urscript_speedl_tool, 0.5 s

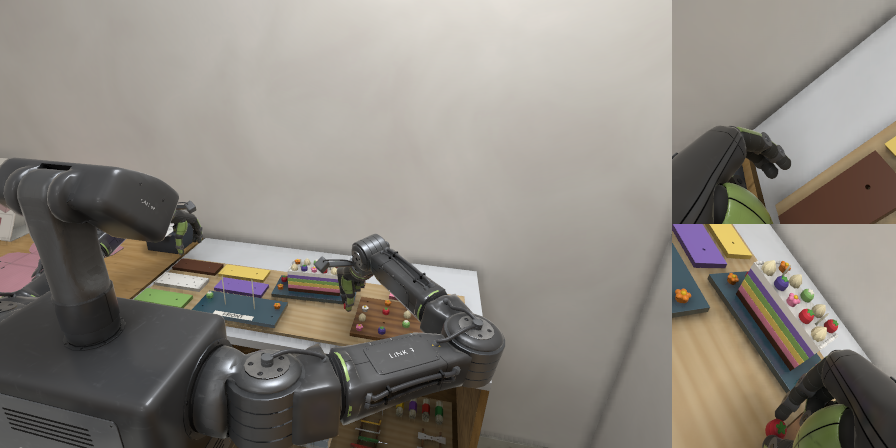R 32 607 852, -1 100 -1, -27 1 96, 6, tips 15 32 125, 15 62 126, 6 44 71, -10 40 63, -21 40 56. L -453 592 1133, 0 100 0, -26 0 -97, 69, tips 15 -5 124, 24 -88 125, 6 -89 125, -10 -40 66, -21 -39 60. Base. Camera 1536, 0 42 91, 100 -1 0

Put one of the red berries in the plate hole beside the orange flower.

speedl(in_tool([0.230, 0.077, 0.022, 0.00, 0.00, 0.00]), a=5) # right
rq_move(255) # right
set_thumb([0.000, 0.000, 0.000]) # right
set_index([0.000, 0.000, 0.000]) # right
set_middle([0.000, 0.000, 0.000]) # right
set_ring([0.000, 0.000, 0.000]) # right
set_little([0.000, 0.000, 0.000]) # right
speedl(in_tool([-0.001, 0.000, 0.000, 0.00, 0.00, 0.00]), a=5) # left
rq_move(71) # left
set_thumb([0.000, 0.000, 0.000]) # left
set_index([0.000, 0.000, 0.000]) # left
set_middle([0.000, 0.000, 0.000]) # left
set_ring([0.000, 0.000, 0.000]) # left
set_little([0.000, 0.000, 0.000]) # left
set_base([0.000, 0.000, 0.000])
